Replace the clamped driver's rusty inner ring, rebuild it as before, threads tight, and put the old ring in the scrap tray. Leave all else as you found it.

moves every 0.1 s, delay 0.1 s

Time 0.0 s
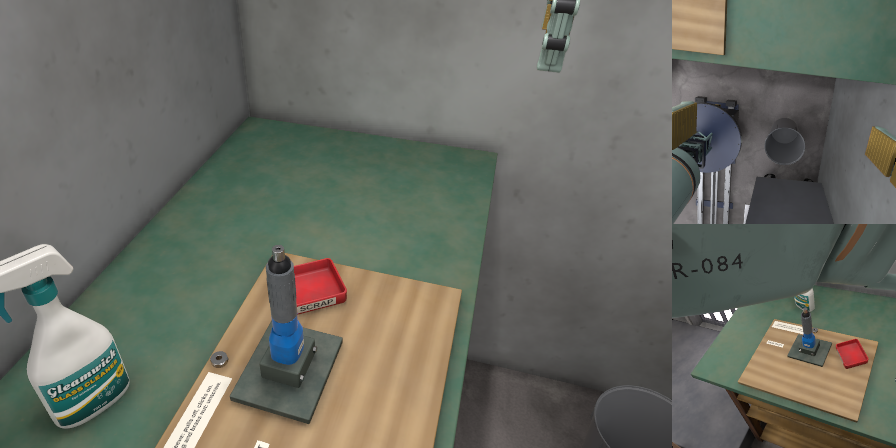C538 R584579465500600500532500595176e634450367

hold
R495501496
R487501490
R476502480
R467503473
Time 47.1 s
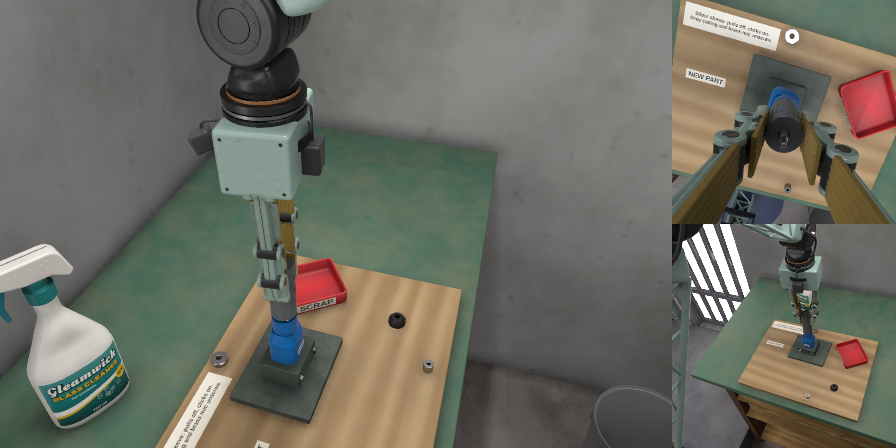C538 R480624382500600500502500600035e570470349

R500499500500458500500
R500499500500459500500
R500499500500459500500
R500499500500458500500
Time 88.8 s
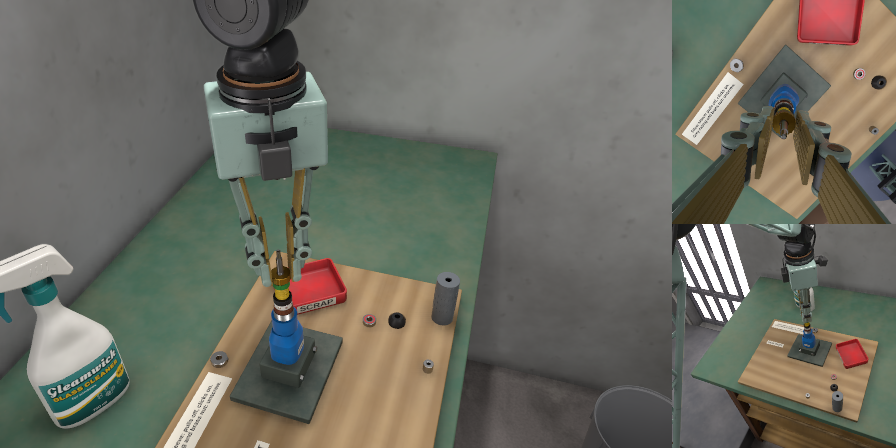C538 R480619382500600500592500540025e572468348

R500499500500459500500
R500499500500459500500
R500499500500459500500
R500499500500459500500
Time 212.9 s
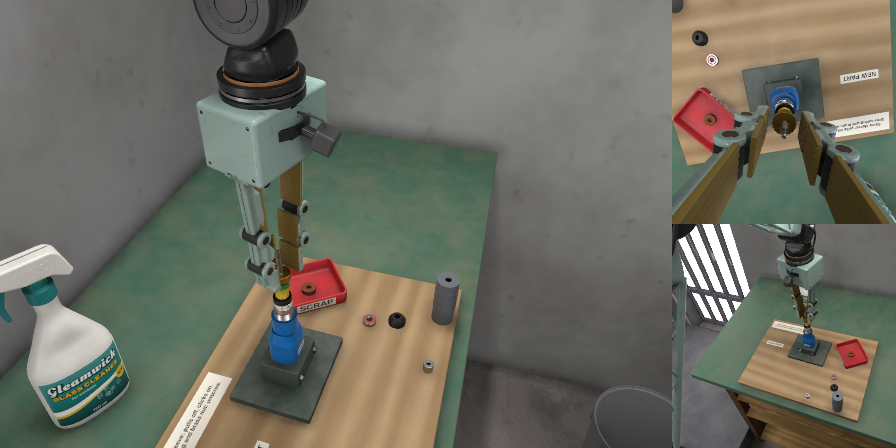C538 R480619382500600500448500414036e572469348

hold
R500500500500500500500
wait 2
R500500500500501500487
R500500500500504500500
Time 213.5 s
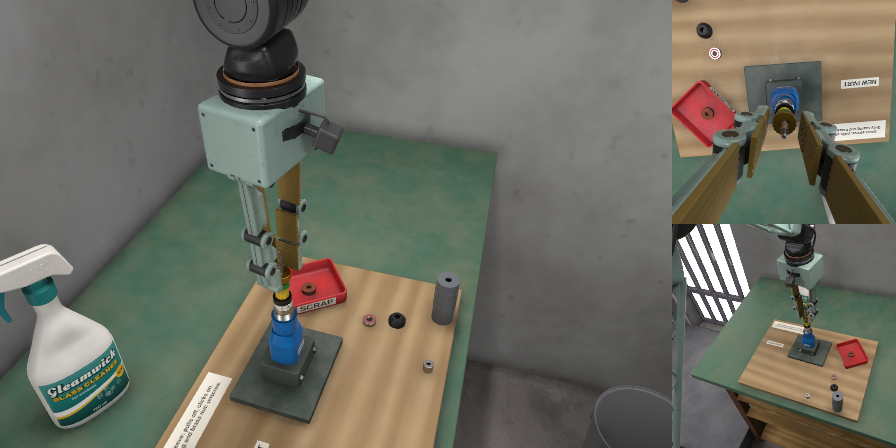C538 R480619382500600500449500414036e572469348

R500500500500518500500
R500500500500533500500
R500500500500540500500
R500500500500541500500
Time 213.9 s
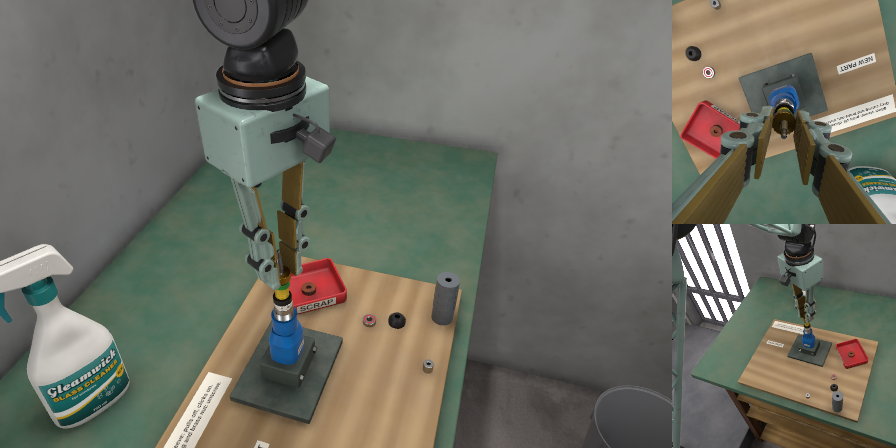C538 R480619382500600500420500440026e572469348

R500500500500541500500
R500500500500541500500
R500500500500541500500
R500500500500542500500
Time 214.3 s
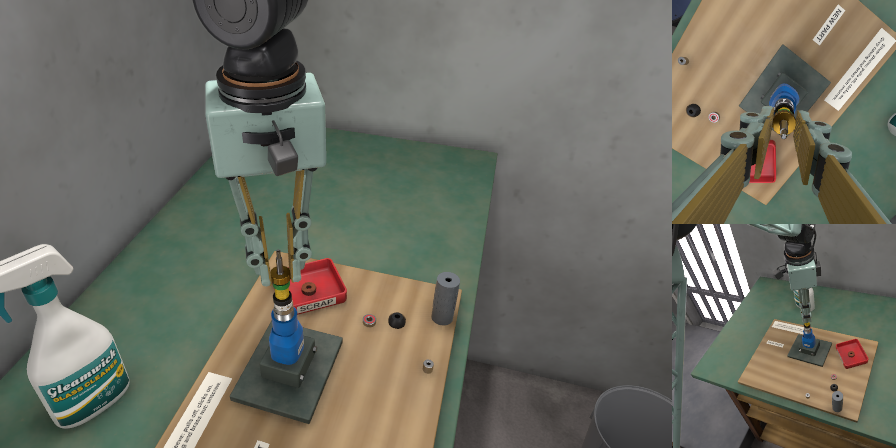C538 R480619382500600500400500496026e572469348

R500500500500542500500
R500500500500541500500
R500500500500541500500
R500500500500541500500
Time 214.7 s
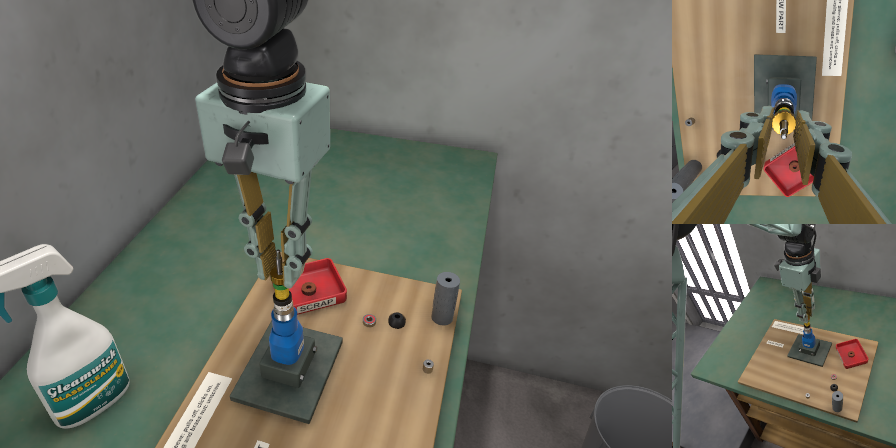C538 R480619382500600500416500554026e572469348

R500500500500541500500
R500500500500541500500
R500500500500541500500
R500500500500541500500
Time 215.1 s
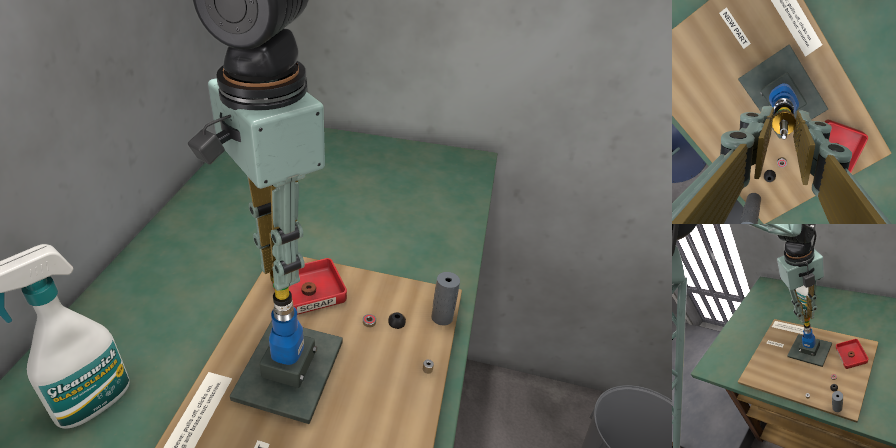C538 R480619382500600500469500595026e572469348

R500500500500541500500
R500500500500542500500
R500500500500541500500
R500500500500541500500
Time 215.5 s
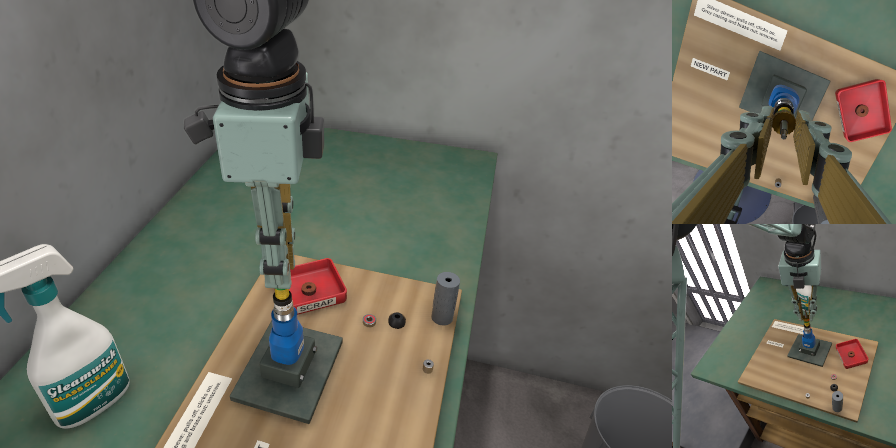C538 R480619382500600500521500598026e572469348

R500500500500541500500
R500500500500541500500
R500500500500541500500
R500500500500542500500
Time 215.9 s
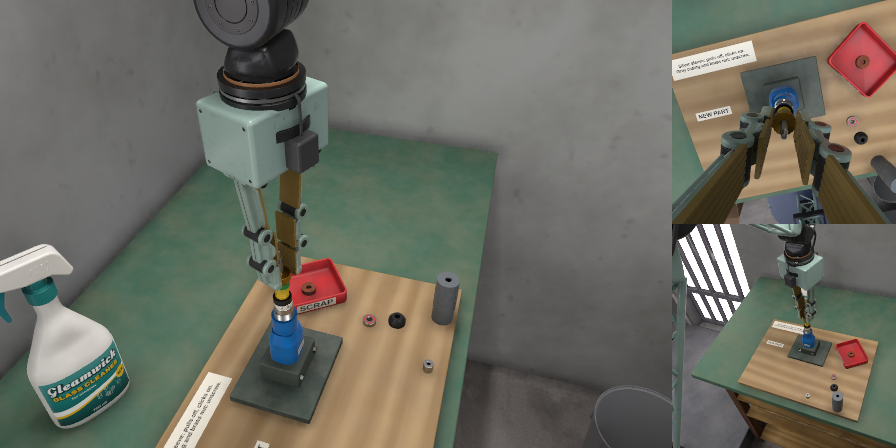C538 R480619382500600500573500568026e572469348

R500500500500541500500
R500500500500541500500
R500500500500541500500
R500500500500541500500
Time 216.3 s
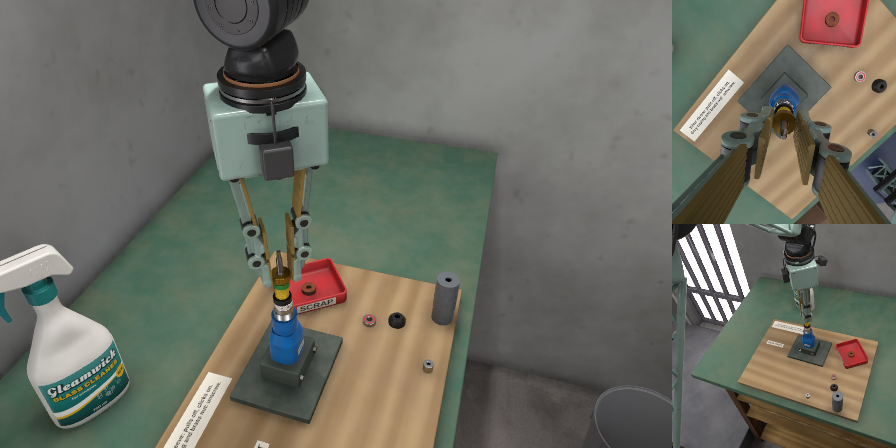C538 R480619382500600500599500514026e572469348

R500500500500541500500
R500500500500541500500
R500500500500541500500
R500500500500541500500
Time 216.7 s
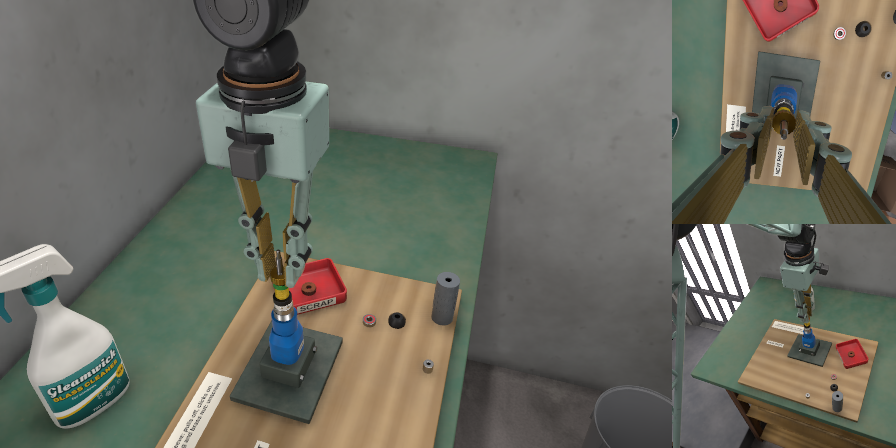C538 R480619382500600500589500455026e572469348

R500500500500541500500
R500500500500541500500
R500500500500541500500
R500500500500542500500
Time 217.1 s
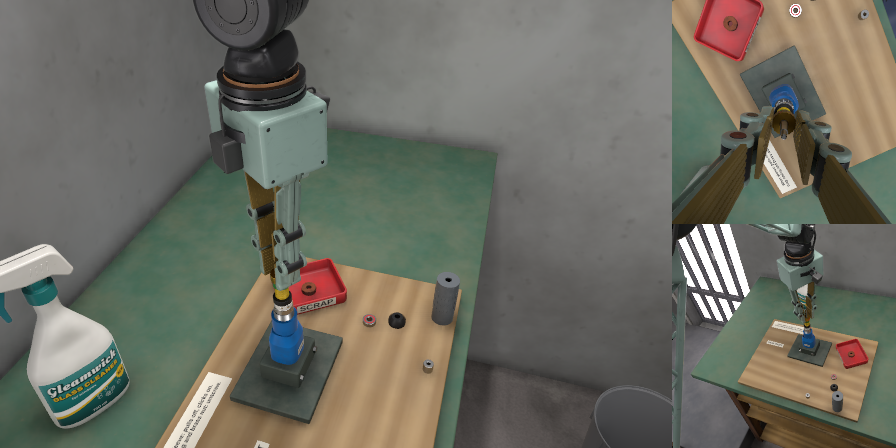C538 R480619382500600500548500412026e572469348

R500500500500541500500
R500500500500541500500
R500500500500538500500
R500500500500525500500
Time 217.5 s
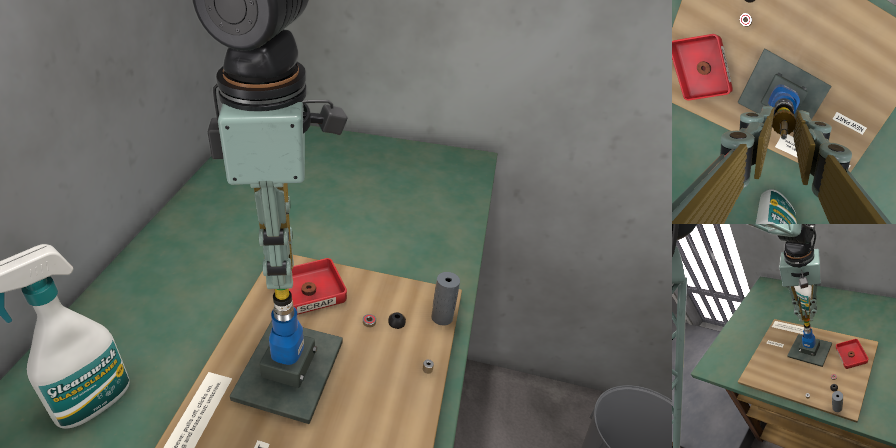C538 R480619382500600500490500400026e572469348

hold
hold
hold
R500500500500499500511
R500500500500496500500
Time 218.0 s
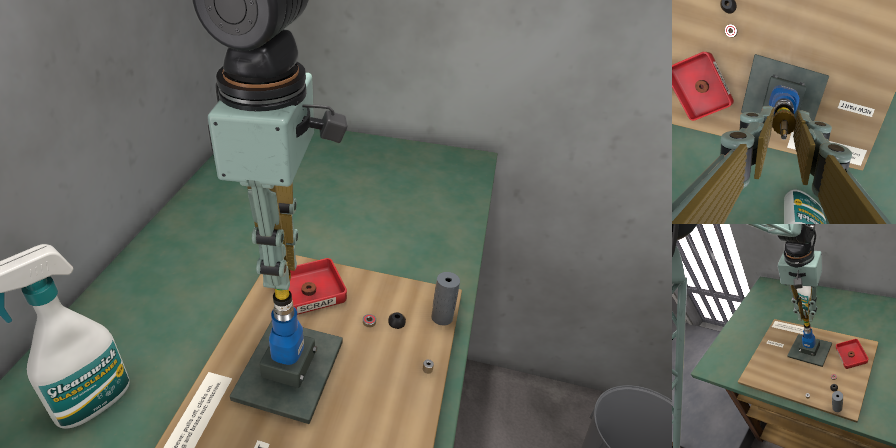C538 R480619382500600500482500402026e572469348

R500500500500482500500
R500500500500467500500
R500500500500460500500
R500500500500459500500
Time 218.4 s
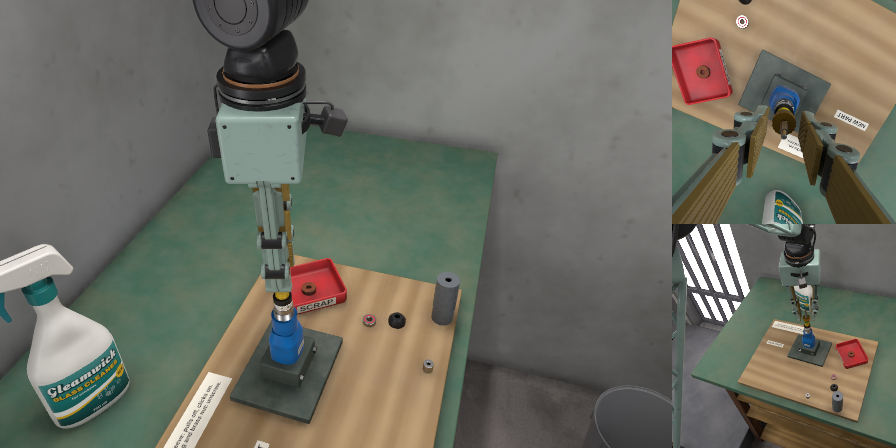C538 R480619382500600500515500401037e572469348

R500500500500459500500
R500500500500459500500
R500500500500459500500
R500500500500459500500
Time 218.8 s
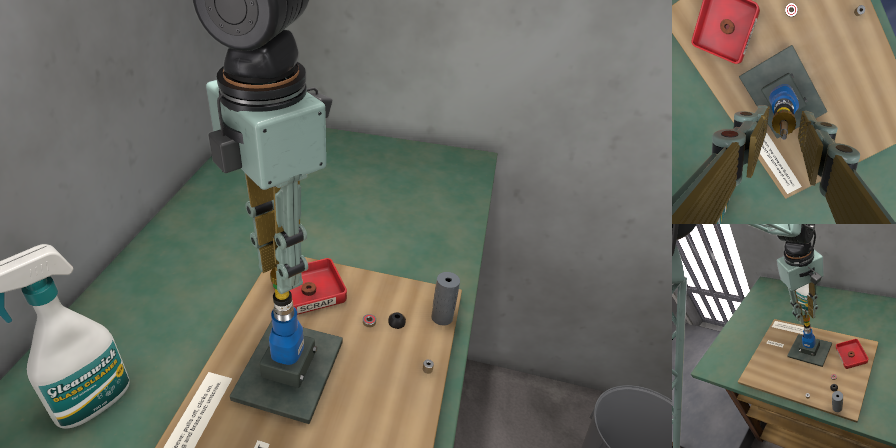C538 R480619382500600500568500427037e572469348

R500500500500459500500
R500500500500459500500
R500500500500459500500
R500500500500459500500
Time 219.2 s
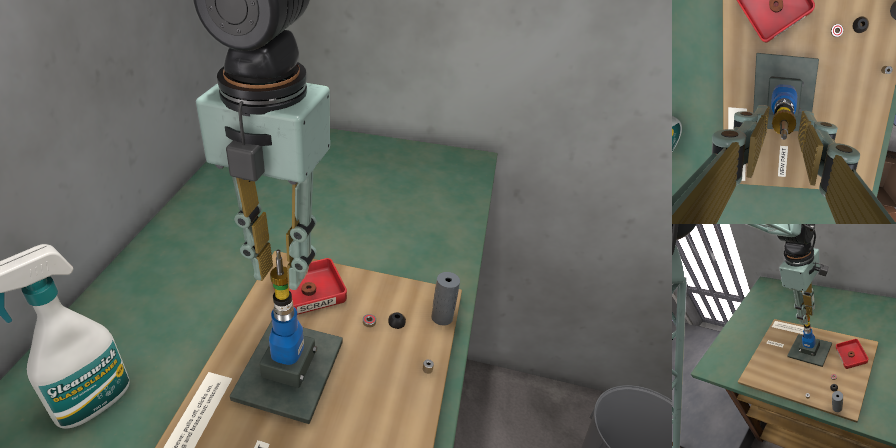C538 R480619382500600500598500479037e572469348

R500500500500459500500
R500500500500459500500
R500500500500459500500
R500500500500458500500
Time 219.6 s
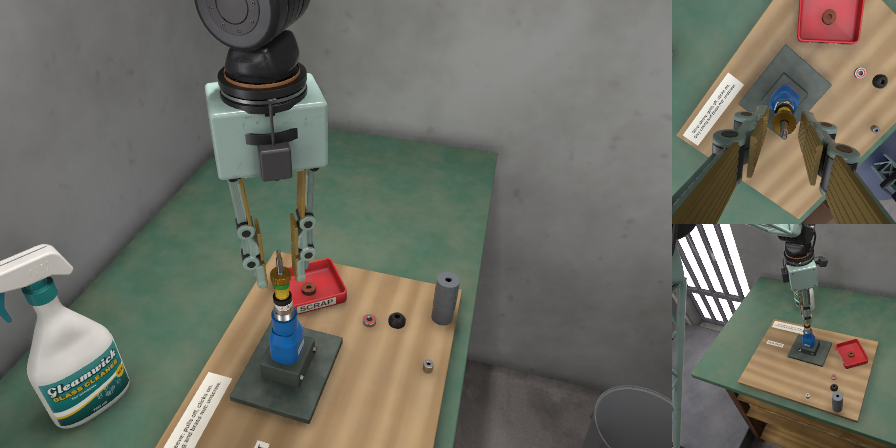C538 R480619382500600500592500538037e572469348

R500500500500459500500
R500500500500459500500
R500500500500459500500
R500500500500459500500
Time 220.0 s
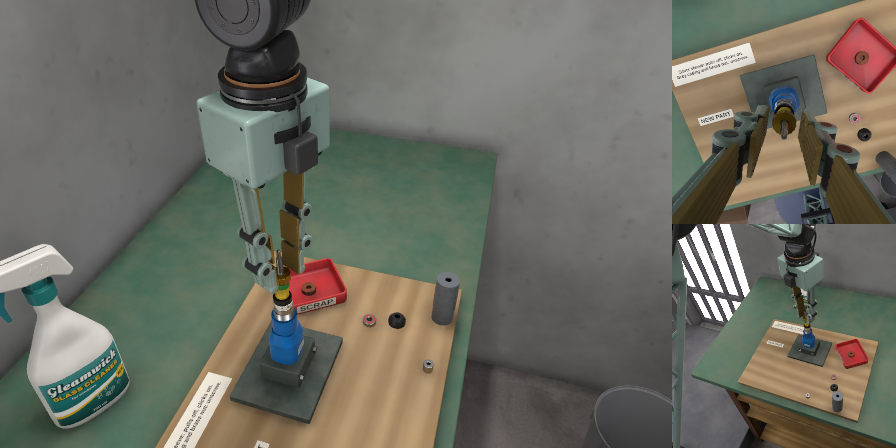C538 R480619382500600500547501588037e572469348

R500500500500459500500
R500500500500459500500
R500500500500459500500
R500500501500459500500
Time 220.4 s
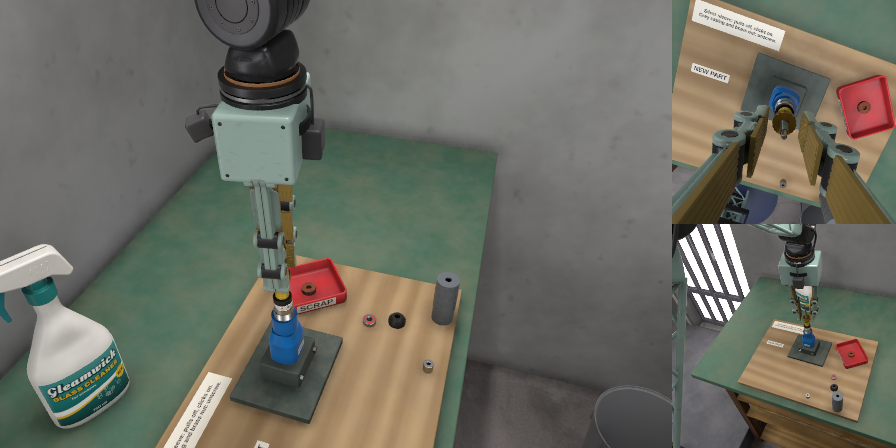C538 R480619382500600499496501600037e572469349

R500500501501459500500
R500500500501459500500
R500500499500459500500
R500500500500459500500
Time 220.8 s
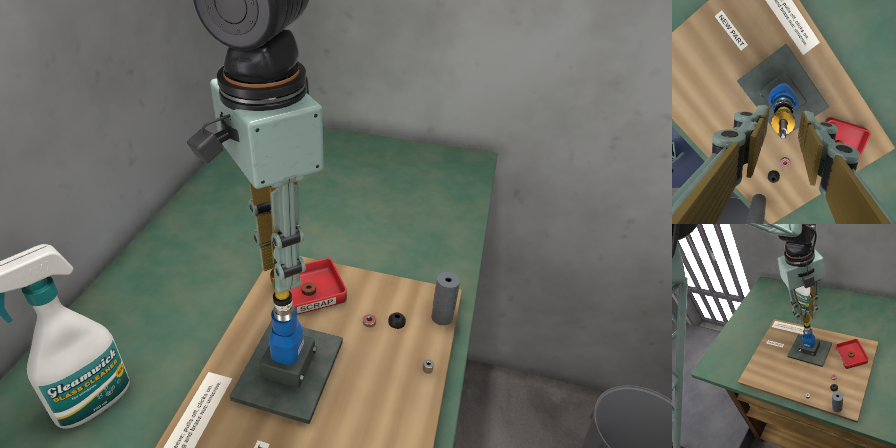C538 R480619382500600500440500580037e572469348

R500500500500459500500
R500500500500459500500
R500500500500458500500
R500500500500459500500
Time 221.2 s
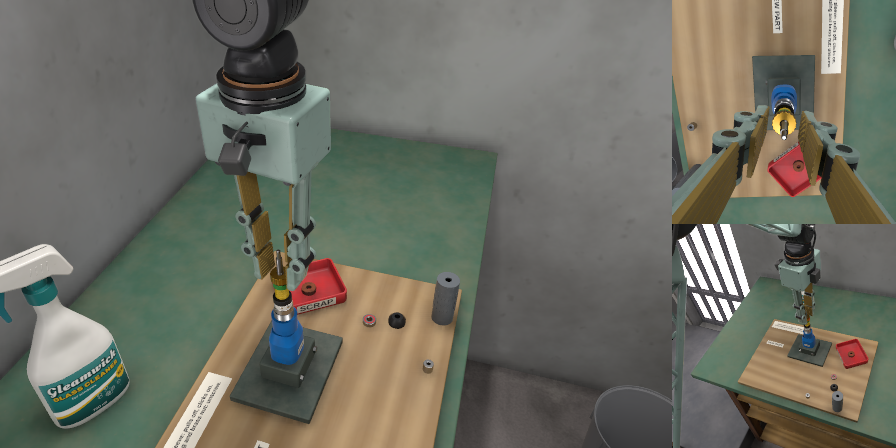C538 R480619382500600500403500524037e572469348

R500500500500459500500
R500500500500459500500
R500500500500459500500
R500500500500459500500
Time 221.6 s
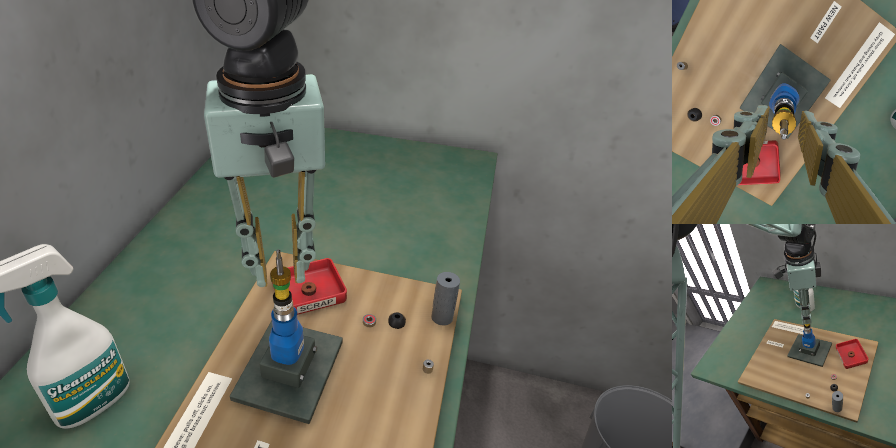C538 R480619382500600500407500464037e572469348

R500500500500459500500
R500500500500459500500
R500500500500462500500
R500500500500476500500
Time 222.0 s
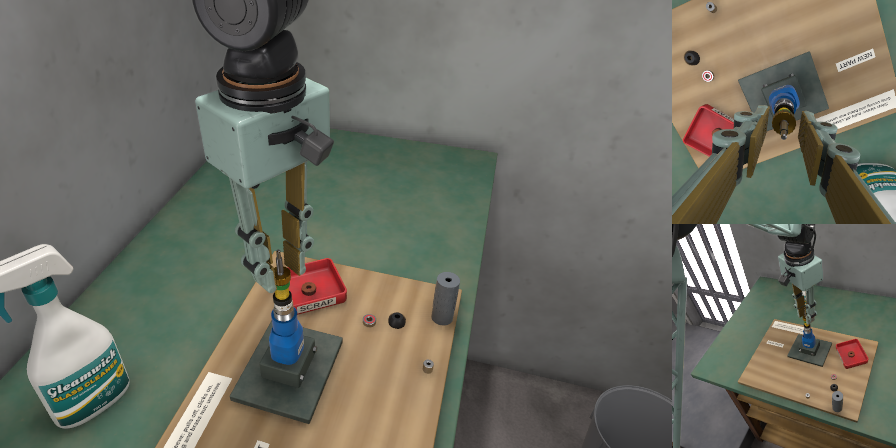C538 R480619382500600500442500418037e572469348

R500500500500491500500
hold
hold
R500500500500501500486
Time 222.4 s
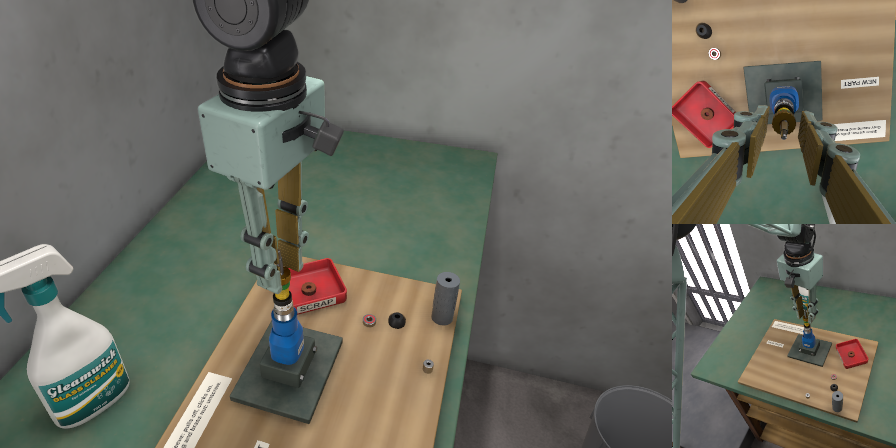C538 R480619382500600500449500414037e572469348

R500500500500504500500
R500500500500518500500
R500500500500532500500
R500500500500540500500
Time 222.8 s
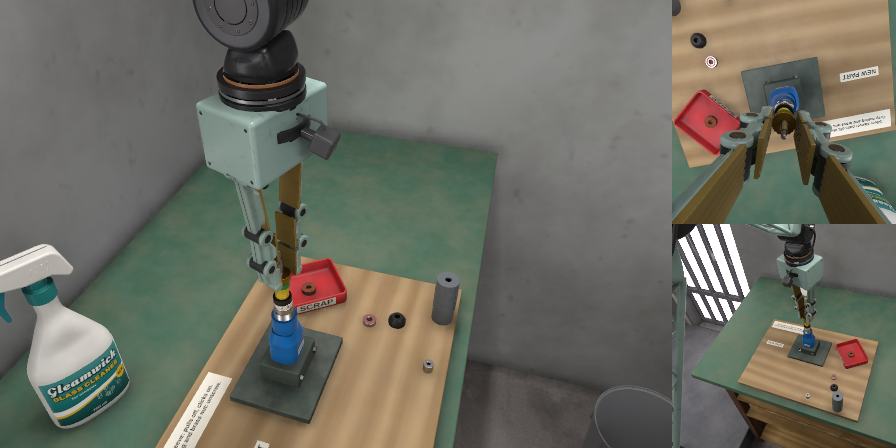C538 R480619382500600500425500434026e572469348

R500500500500542500500
R500500500500541500500
R500500500500541500500
R500500500500541500500
